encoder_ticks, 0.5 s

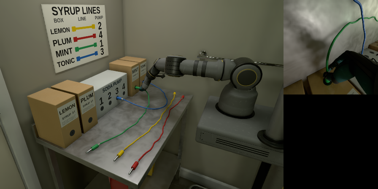R joints -12 88 -73 75 -58 -71 -12, 614 -222 52, 72 -40 -57, 0 82 -57, 0, tips 14 31 104, 14 46 105, 6 38 53. Torso joints 590. Base. Camera 105 769 539, 41 -81 -43, -89 -45 0
1916,3054,1218,2905,1391,1238,1909,0,14,31,104,14,46,105,6,38,53,590,0,0,2048

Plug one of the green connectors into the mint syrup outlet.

1931,3059,1217,2863,1390,1252,1928,0,14,46,99,17,30,99,5,38,54,590,0,0,2048
